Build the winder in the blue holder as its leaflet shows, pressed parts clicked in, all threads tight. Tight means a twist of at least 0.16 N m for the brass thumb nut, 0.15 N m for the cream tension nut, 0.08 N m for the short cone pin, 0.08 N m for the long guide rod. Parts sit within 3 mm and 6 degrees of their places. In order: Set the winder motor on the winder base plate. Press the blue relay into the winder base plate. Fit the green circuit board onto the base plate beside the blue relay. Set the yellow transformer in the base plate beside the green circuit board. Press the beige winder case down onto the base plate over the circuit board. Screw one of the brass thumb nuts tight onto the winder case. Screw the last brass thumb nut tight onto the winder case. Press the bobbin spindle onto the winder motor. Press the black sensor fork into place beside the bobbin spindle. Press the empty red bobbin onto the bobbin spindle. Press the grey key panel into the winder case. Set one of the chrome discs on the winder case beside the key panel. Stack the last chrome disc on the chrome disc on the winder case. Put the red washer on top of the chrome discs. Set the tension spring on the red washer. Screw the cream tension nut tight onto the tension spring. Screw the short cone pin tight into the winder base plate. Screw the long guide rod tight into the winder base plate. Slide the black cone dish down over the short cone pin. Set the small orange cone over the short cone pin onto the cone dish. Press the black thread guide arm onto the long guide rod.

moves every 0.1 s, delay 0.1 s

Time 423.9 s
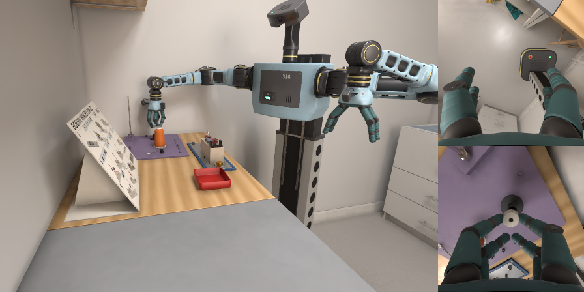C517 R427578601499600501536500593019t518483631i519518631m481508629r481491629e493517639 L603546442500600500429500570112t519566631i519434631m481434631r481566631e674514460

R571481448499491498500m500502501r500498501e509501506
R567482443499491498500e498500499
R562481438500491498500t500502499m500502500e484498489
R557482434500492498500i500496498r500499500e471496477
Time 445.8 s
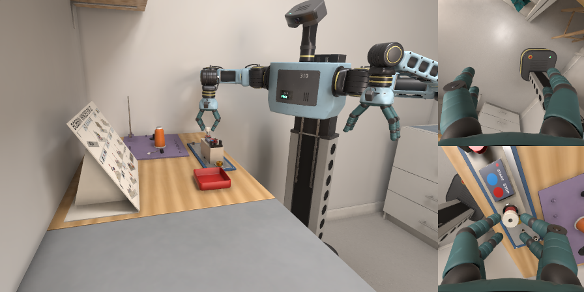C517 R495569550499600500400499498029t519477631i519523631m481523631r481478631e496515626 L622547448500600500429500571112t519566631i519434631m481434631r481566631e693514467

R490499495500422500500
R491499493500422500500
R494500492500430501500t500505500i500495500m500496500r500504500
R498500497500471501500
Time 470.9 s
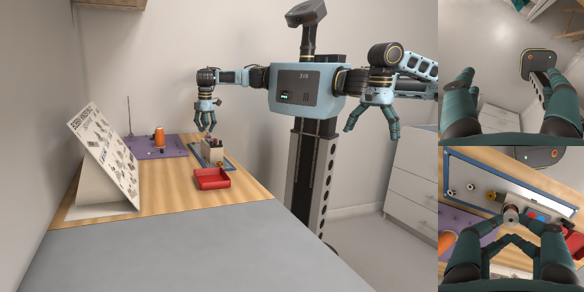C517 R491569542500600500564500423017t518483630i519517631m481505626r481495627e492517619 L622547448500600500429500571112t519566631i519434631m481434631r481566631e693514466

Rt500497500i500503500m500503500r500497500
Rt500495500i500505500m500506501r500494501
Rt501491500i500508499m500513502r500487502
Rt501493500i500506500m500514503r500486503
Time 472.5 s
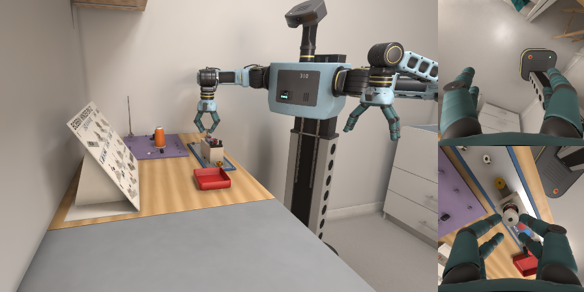C517 R494569541500600500599500487028t519477631i519522631m481522631r481479631e491517617 L622547448500600500429500571112t519566631i519434631m481434631r481566631e693514466

hold
hold
hold
Rt500505500i500495500m500495500r500504500
hold
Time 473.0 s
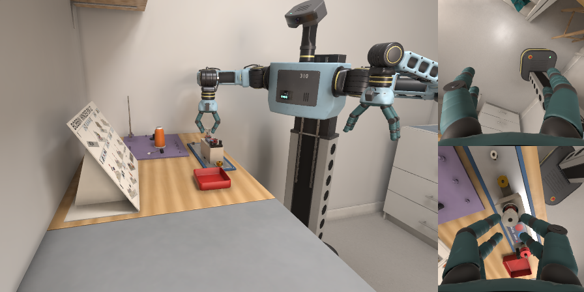C517 R495569541500600500600500498030t519477631i519523631m481523631r481477631e491517617 L622547448500600500429500571112t519566631i519434631m481434631r481566631e693514466

Rt500505500i500495500m500495500r500504500
Rt500501500i500495500m500495500r500504500
Ri500495500m500495500r500504500
Ri500499500r500504500
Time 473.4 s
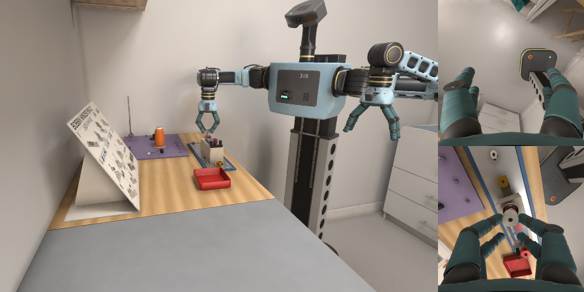C517 R495569541500600500600500498021t519481631i519518631m481518631r481482631e491517617 L622547448500600500429500571112t519566631i519434631m481434631r481566631e693514466

Rt500508497i500490496m500491496r500509497
Rt500521491i500472485m500474486r500526486
Rt500530484i500459472m500463473r500537474
Rt500530483i500458470m500469476r500531476
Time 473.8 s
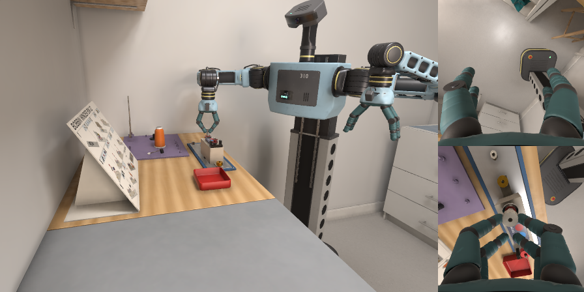C517 R495569541500600500600500498018t519482630i519516631m481506627r481493628e491517617 L622547448500600500429500571112t519566631i519434631m481434631r481566631e693514466

Rt500529484i500459471m500472479r500529479
Rt500528485m500473480r500528480
Ri500459472
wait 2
R500498501499507500500
R498497501499514501500
R497497501500520501500
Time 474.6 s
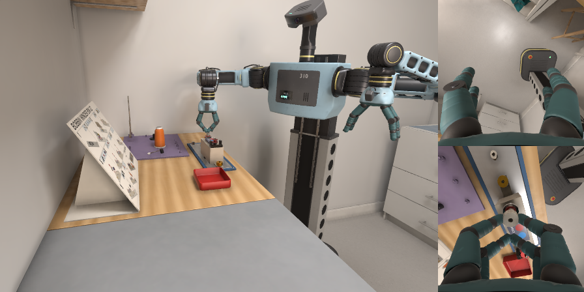C517 R495569541500600500600500497016t518483630i519516631m481504626r481495627e491517617 L622546448500600500429500571112t519566631i519434631m481434631r481566631e693514466

R497498501500522501500
R497498501500523500500t501527486i500460473m500474481r500527481
R497498501500522500500
R498498501500518500500
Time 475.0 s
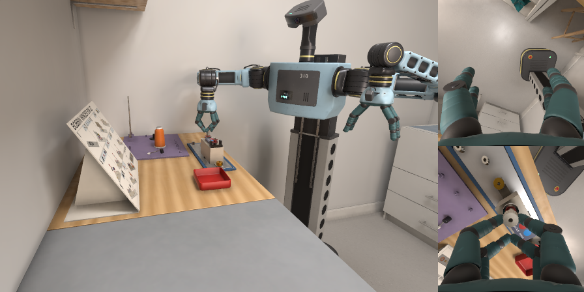C517 R494569541500600500597500477016t518483630i519516631m481504626r481495627e492517618 L622546448500600500429500571112t519566631i519434631m481434631r481566631e693514466

R501499501500500500500
hold
hold
hold
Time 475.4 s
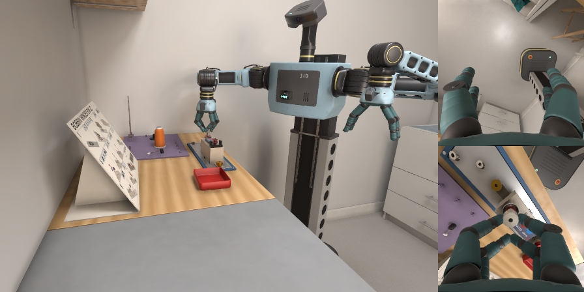C517 R493569541500600499594500467016t518483630i519516631m481504626r481494627e492518618 L622546448500600500429500571112t519566631i519434631m481434631r481566631e693514466

hold
R501499501500501500500
R500499501500505500500
R499498501501509500500
R499498501501509500500
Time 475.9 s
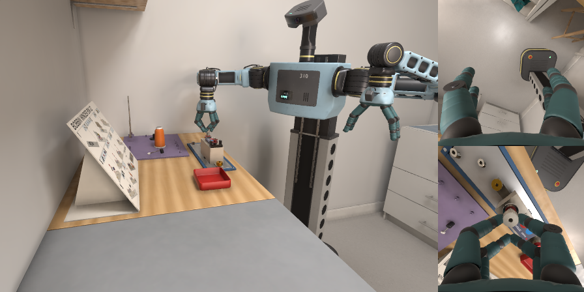C517 R493569541500600499595500468016t518483630i519516631m481504626r481494627e492518618 L622547448500600500429500571112t519566631i519434631m481434631r481566631e693514466

hold
hold
Ri499460472
hold
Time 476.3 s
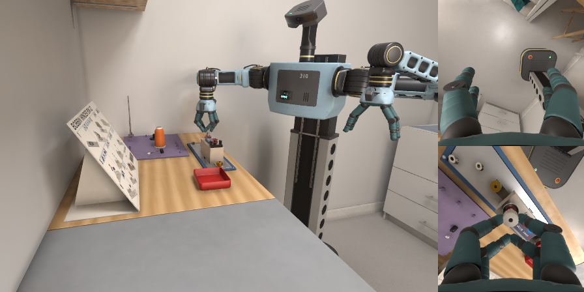C517 R493569541500600500592500461017t518483630i519516631m481504626r481494627e492518618 L622546448500600500429500571112t519566631i519434631m481434631r481566631e693514466

hold
Rt500514495i499477489m500486492r500515492
Rt500501500i500500501m500500501r500500499
Rt500498500i500502500m500502500r500498500
Rt500496500i500504500m500504500r500496500
Rt501493500i500507499m500512501r500489502
Rt501492500i500507499m500514503r500487503
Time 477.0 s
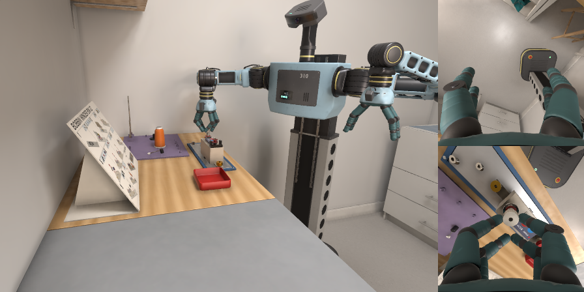C517 R493569541500600500592500460024t518480630i519520631m481508627r481491627e492518618 L622547448500600500429500571112t519566631i519434631m481434631r481566631e693514466

Rt501497500i500505500m500514503r500488503
Ri500502500r500491502
Rm500506501
Rm500504501
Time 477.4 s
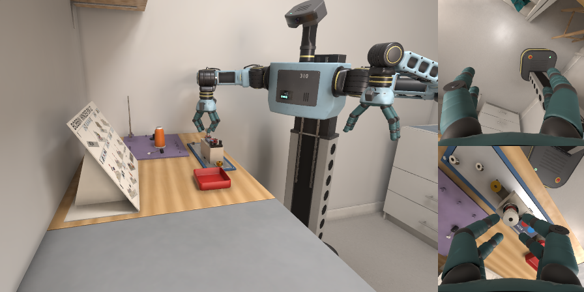C517 R493569541500600500592500460034t519475630i519525631m481522630r481478630e492518618 L622547448500600500429500571112t519566631i519434631m481434631r481566631e693514466

Rt500500501r500498501
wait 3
R500488501500501501500t500501500r500501500
R497476503499503501500t500507498i500491498m500491498r500510497
R484468510497507502500t500503499i500497500m500497500r500503499
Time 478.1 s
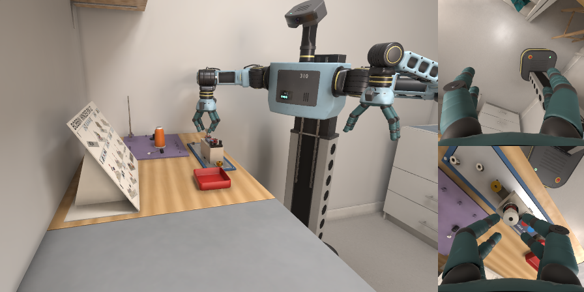C517 R493567541500600500592500460033t519476631i519525631m481525631r481475631e492518618 L622547448500600500429500571112t519566631i519434631m481434631r481566631e693514466

R468469519494511502500t500508498i500488497m500488497r500512497
R450479528492517504500t500499501i500501501m500502501r500498501
R438490535490522506500t500498501m500503501
R431500539490526508500
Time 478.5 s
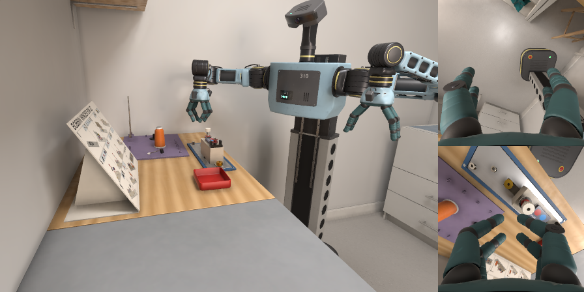C517 R482558547496600494585500448021t519481630i519518630m481518630r481482630e495515624 L623547448500600500429500571112t519566631i519434631m481434631r481566631e693514466

R429505540489528509500
R428508540490529511500
R429509540490531513500
R429509540491532514500
